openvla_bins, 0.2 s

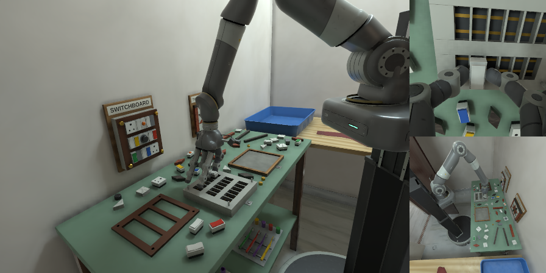R 28 139 845, 4 96 28, -61 24 -76, 20, tips 0 -23 175, 30 108 170, 0 20 178, -30 108 170. Base. Camera 1291, -8 -94 -33

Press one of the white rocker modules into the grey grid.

128 127 128 128 128 128 42 128 128 128 128 128 128 128 129 128 128 128 128 128 128 128
